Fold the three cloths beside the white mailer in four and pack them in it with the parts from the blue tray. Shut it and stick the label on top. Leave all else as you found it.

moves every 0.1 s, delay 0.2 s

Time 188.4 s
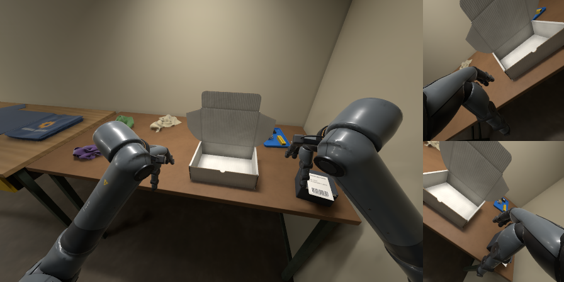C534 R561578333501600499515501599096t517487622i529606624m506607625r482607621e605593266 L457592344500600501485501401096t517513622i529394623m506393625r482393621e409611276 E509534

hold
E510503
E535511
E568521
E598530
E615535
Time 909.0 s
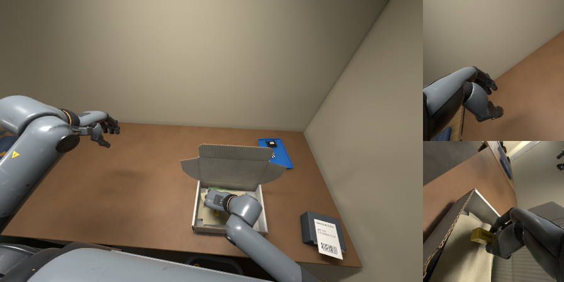C549 R503665308506594534405495530008t517529623i525563625m506545565r486543557e584618223 L412594340500600509497509400040t517481624i526425625m506425625r485425621e382587234 E509549

R500501500
R500503500
R500504500
R500505500
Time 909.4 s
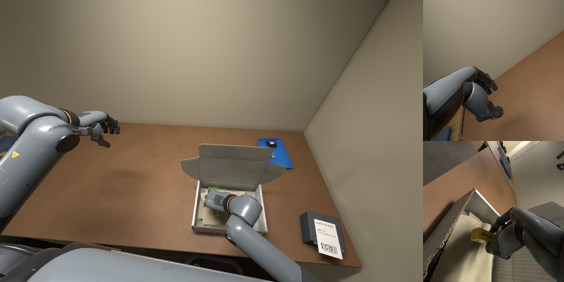C549 R503665308506594534405495530008t517529623i525563624m506544567r487541559e584618223 L412594340500600509497509400040t517481624i526425625m506425625r485425621e382587234 E509549

R500505500
R500505500
R500505500
R500506500
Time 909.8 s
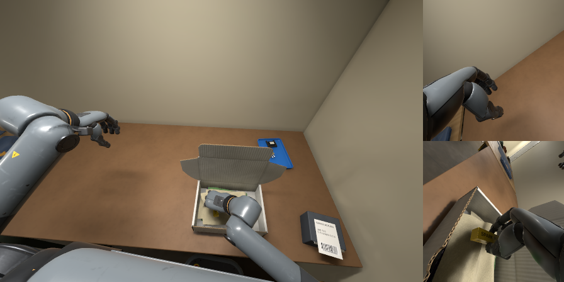C549 R503668308506594534405495530008t517529623i525563624m506544567r487541559e583618223 L412594340500600509497509400040t517481624i526425625m506425625r485425621e382587234 E509549

R500506500
R500505500
R501505499
R501506499
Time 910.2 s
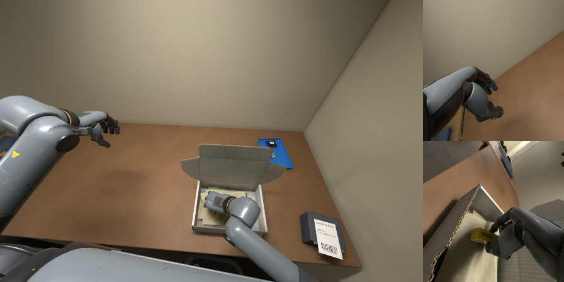C549 R503670308506594534405495530008t517529623i525563624m506544567r487541559e583618223 L412594340500600509497509400040t517481624i526425625m506425625r485425621e382587234 E509549

R500506500
R500505501
R500505500
R500505500
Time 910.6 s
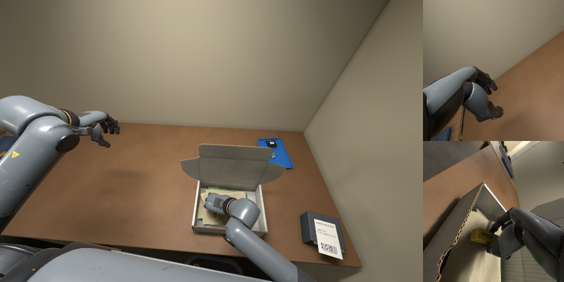C549 R503673308506594534405495530008t517529623i525563624m506544567r487541559e583619223 L412594340500600509497509400040t517481624i526425625m506425625r485425621e382587234 E509549

R500503500
R500501500
hold
hold
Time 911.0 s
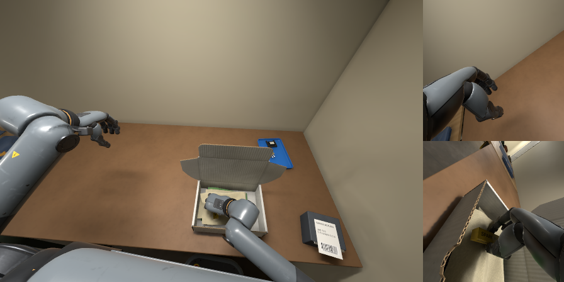C549 R503674308506594534405495530008t517529623i525563624m506544567r487541559e583619223 L412594340500600509497509400040t517481624i526425625m506425625r485425621e382587234 E509549

hold
Rt500504499m500500501r500500501
Rt500502500i500498500m500500502r500500502
Rt500497500i500503500m500500505r500499504
Rt500494500i500506500m500500506r500499505
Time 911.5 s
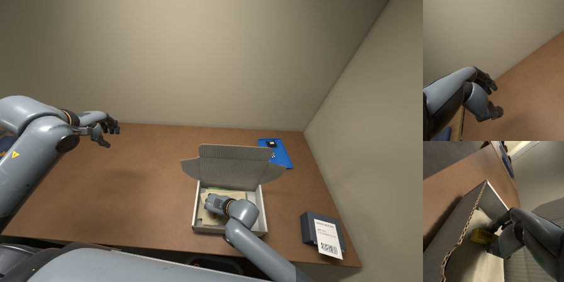C549 R503674308506594534405495530009t516528624i525564625m506544568r487541561e582619223 L412594340500600509497509400040t517481624i526425625m506425625r485425621e382587234 E509549

Rt500494500i500507500m500500506r500499505
hold
Ri500502500
hold
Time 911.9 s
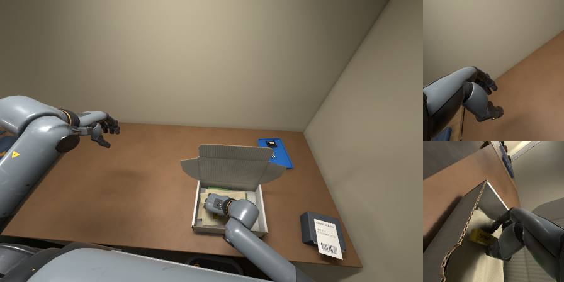C549 R503674308506594534405495530018t516523624i526570625m506544575r487540566e582619223 L412594340500600509497509400040t517481624i526425625m506425625r485425621e382587234 E509549

hold
hold
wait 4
R500489500
R501477500
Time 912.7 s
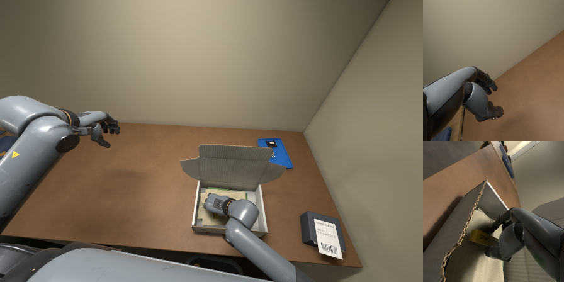C549 R503674308506594534405495530019t516522624i526571625m506544575r487540567e582619223 L412594340500600509497509400040t517481624i526425625m506425625r485425621e382587234 E509549

R503470500498501501500
R506469500495504502500
R515473499492508502500
R526478498490511502500e507496492
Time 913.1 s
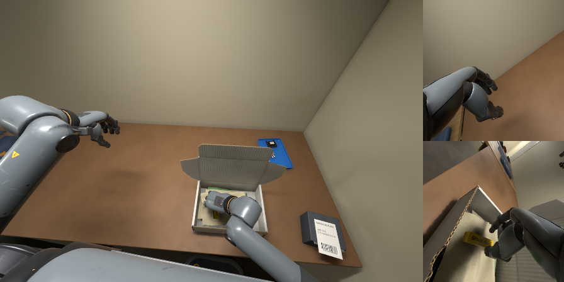C549 R504663308506595531406495533019t516522624i526571625m506544575r487540567e585618223 L412594340500600509497509400040t517481624i526425625m506425625r485425621e382587234 E509549

R536484496489512502500e510493488
R541488496490512502500
R542493497493508501500
R543496498496504500500
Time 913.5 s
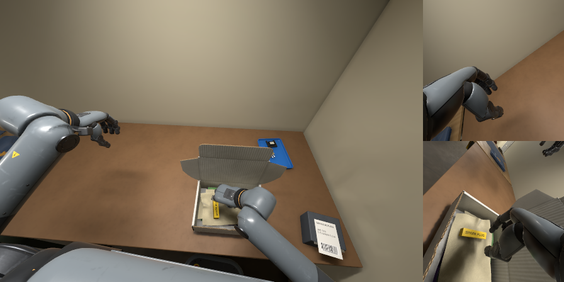C549 R518655306506599516413498549019t516522624i526571625m506544575r487540567e590615219 L412595340500600509497509400040t517481624i526425625m506425625r485425621e383587234 E509549

R544498498
R546499498
R546499498500501500500e523476485
R547499498499502501500e521476485
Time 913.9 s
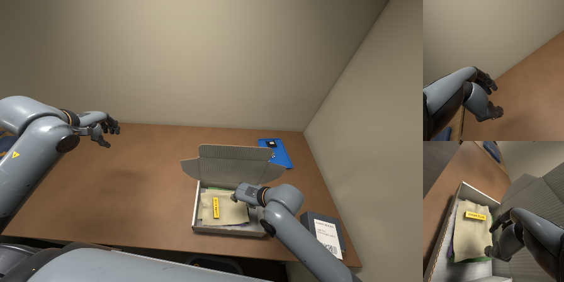C549 R537654305507599512415500552019t516522624i526571625m506544575r487540567e601606213 L412595340500600509497509400040t517481624i526425625m506425625r485425621e382587234 E509549

R547499499498505501500
R548499500498507501500
R548499500498507501500
R546499501497507501500
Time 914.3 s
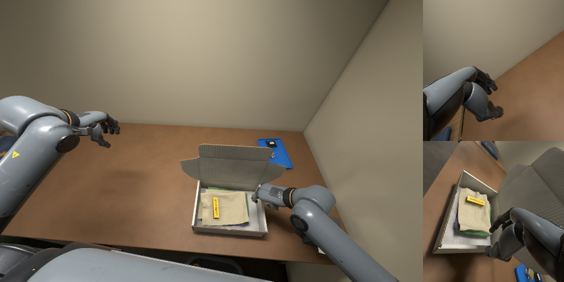C549 R555654305506599510417499556019t516522624i526571625m506544575r487540567e609596207 L412594340500600509497509400040t517481624i526425625m506425625r485425621e382587235 E509549

R543499502497508501500
R541499505496507500500
R538499514494506498500e507496514
R535498525492506497500
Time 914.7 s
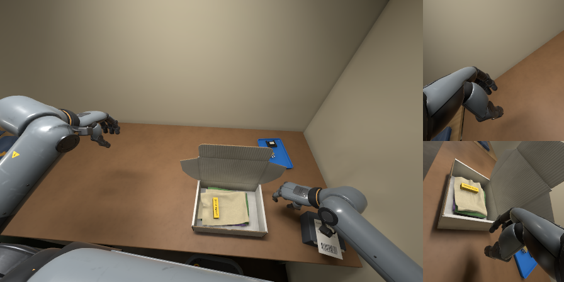C549 R574653305505600505424500565019t516522624i526571625m506544575r487540567e614588205 L412594340500600509497509400040t517481624i526425625m506425625r485425621e382587234 E509549

R531497535491505496500
R528497541490505496500
R524498543491508498500
R520500542493512501500
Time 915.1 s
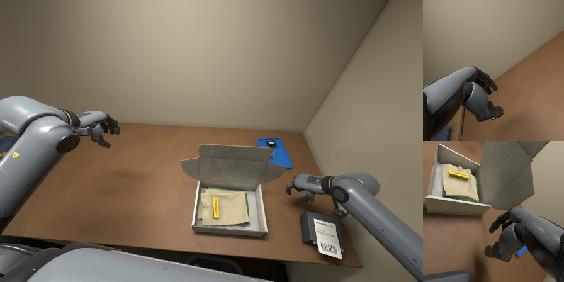C549 R589653317510599493430512570019t516522624i526571625m506544575r487540567e617589222 L412595340500600509497509400040t517481624i526425625m506425625r485425621e382588234 E509549

R518501542494514503500
R516501544495515503500
R514503545495515503500
R513504544495515503500
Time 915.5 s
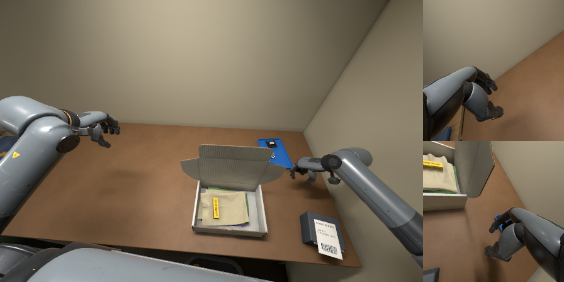C549 R597653335505598480443519580019t516522624i526571625m506544575r487540567e614592241 L412595340500600509497509400040t517481624i526425625m506425625r485425621e382587234 E509549

R510504539495515503500
R506504534496515504500
R503505527499516504500
R502505523503516503500
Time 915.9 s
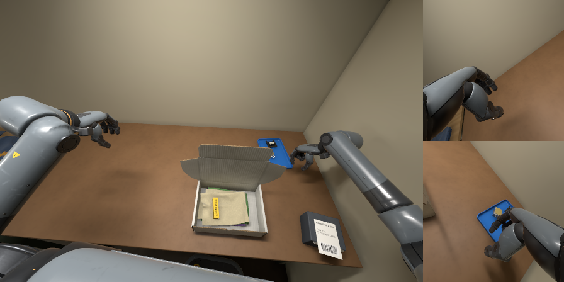C549 R602654353494596471461524589019t516522624i526571625m506544575r487540567e607593260 L412595340500600509497509400040t517481624i526425625m506425625r485425621e382587234 E509549

R502505521504516503500
R501505520505516504500
R499506520505516504500
R498507519504516503500
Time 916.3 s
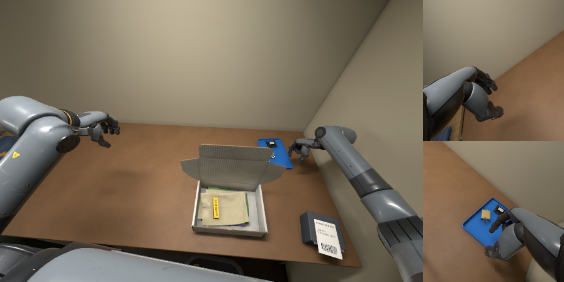C549 R602656363482595476481520596019t516522624i526571625m506544575r487540567e603594265 L412595340500600509497509400040t517481624i526425625m506425625r485425621e382588234 E509549

R497507518504516503500
R496507517505516503500
R494507516505516504500
R493508515504516504500
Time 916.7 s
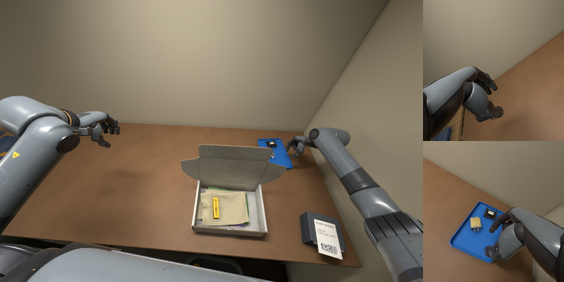C549 R601659372472595487504514599019t516522624i526571625m506544575r487540567e599597267 L412595340500600509497509400040t517481624i526425625m506425625r485425621e382587234 E509549

R492509513504516504500
R489509512504516504500
R488509509504516504500
R486509507504516503500
